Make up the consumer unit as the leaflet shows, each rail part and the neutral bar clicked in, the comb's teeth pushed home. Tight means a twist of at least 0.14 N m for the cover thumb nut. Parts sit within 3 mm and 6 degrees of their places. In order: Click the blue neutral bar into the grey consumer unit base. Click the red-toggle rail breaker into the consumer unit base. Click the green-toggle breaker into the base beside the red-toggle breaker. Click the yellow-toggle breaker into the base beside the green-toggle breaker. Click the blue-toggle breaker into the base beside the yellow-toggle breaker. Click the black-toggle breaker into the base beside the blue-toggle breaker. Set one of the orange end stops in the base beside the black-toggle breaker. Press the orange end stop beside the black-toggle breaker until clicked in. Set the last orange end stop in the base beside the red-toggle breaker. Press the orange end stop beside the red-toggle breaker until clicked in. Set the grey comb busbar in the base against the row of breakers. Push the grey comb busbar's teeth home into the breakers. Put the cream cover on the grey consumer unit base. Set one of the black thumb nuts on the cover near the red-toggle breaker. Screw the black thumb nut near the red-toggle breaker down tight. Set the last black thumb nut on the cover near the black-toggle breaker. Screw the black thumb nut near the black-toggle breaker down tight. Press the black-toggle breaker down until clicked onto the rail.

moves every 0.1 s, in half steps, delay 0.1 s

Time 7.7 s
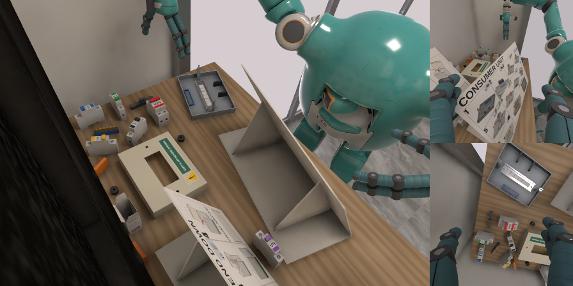C551 R473629443500600501579500439126t500425646i512574647m488574647e517578503 L581607334433539563568500573126t500575645i512426647m488426647e662645309

hold
R500494500e506488498 L500494502
R502478500e512466498 L502478502e500478502
R502460502498500502500e516446498 L504460502498500502500e502460506
R502448502e516438500 L504446504e502448508
R502442502498500502500e512440498 L502440504498500500500e500440508
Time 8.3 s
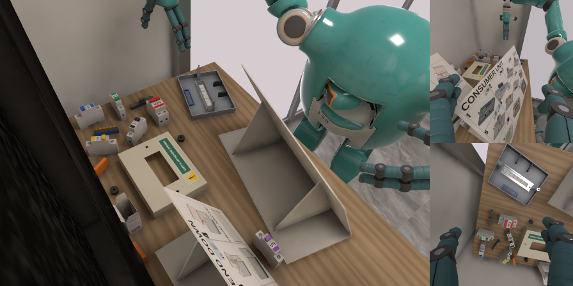C551 R473623444499600500579501438126t500425646i512574647m488574647e520572502 L581600334433539563568501573126t500575645i512426647m488426647e662640310

R500448502e506448502 L500448502e502444510
R500458500e500456504 L500458500e506452514
R500462500e498458504 L500460500500500502500e508454516
R500462500e498458502 L500462500e510452518
R500466500e500456498 L500468498e510454520
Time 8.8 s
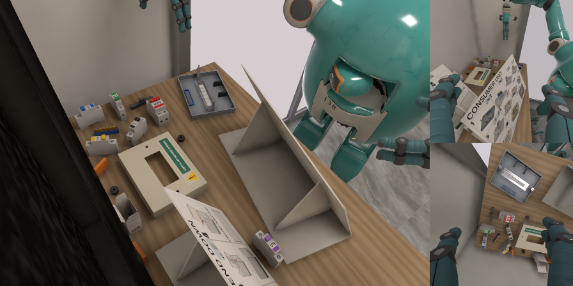C551 R474609444498600499579501438126t500425646i512574647m488574647e521557503 L582586335433539562569502573126t500575645i512426647m488426647e663624313

R498478498502500498500e504450490 L496480496502500498500e510460524
R496496494e506454480 L494500492504500496500e508476522
R496510494502500498500 L494510492
hold
hold
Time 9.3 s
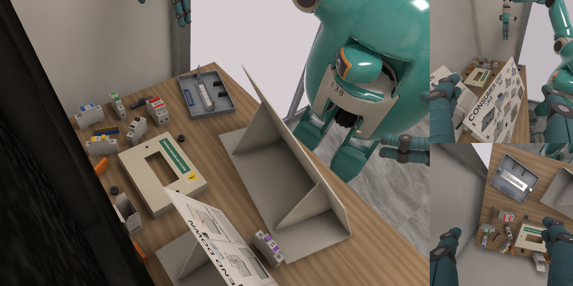C551 R473606443500600501579501439126t500425646i512574647m488574647e522546500 L580584334433539563569499573126t500575645i512426647m488426647e665616318

hold
E528500
L502498500
hold
hold
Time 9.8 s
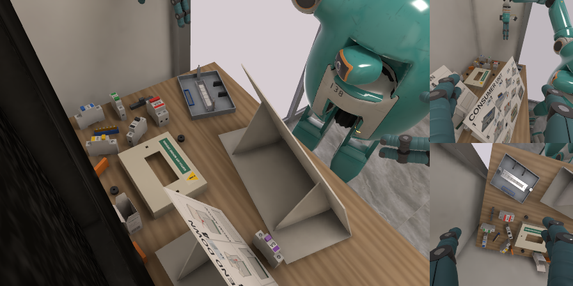C551 R473606443500600501579500439126t500425646i512574647m488574647e522547500 L581584334433539563569500573126t500575645i512426647m488426647e665617318

hold
hold
hold
B502502505
B508507519
B515513537
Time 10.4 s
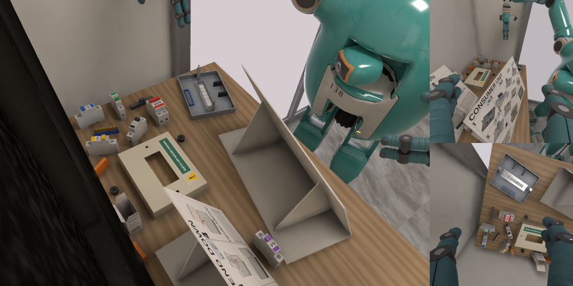C551 R473606443500600501579500439126t500425646i512574647m488574647e522547499 L581584334433540563568500573126t500575645i512426647m488426647e666617318

B521519552
B525523560
B525524561
B523521557
B519517547
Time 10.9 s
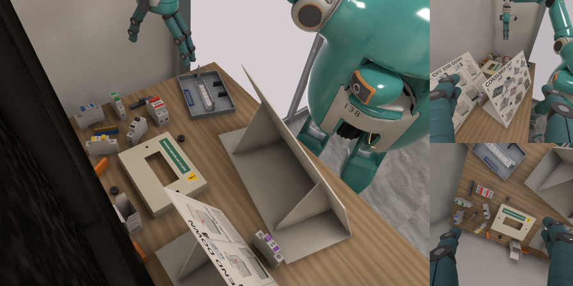C551 R478606397500600501589501455126t500425646i512574647m488574647e515547462 L604584311422539549553500585126t500575645i512426647m488426647e691617312

B512512532
B505505514
hold
hold
hold
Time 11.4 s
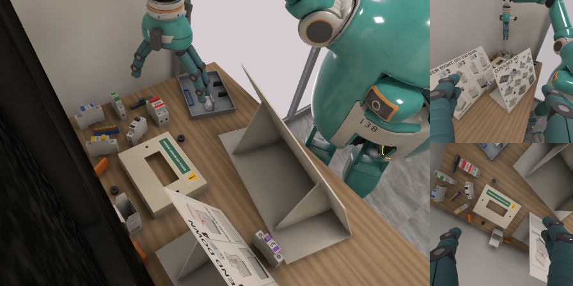C551 R484606374499600501594501465126t500425646i512574647m488574647e514546443 L619584301417539541544500590126t500575645i512426647m488426647e704617312

hold
hold
hold
hold
hold
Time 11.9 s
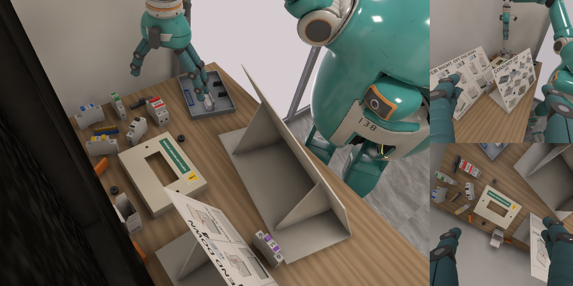C551 R484606375500600501593501464126t500425646i512574647m488574647e514547443 L619584302418539541544500590126t500575645i512426647m488426647e704617312

hold
R486514507t500503500i500497500m500497500
R469532517500498500500t500512500i500489500m500489500
R447554527500492500500i500488500m500488500
R428570537500486500500t500510499i500489499m500489499
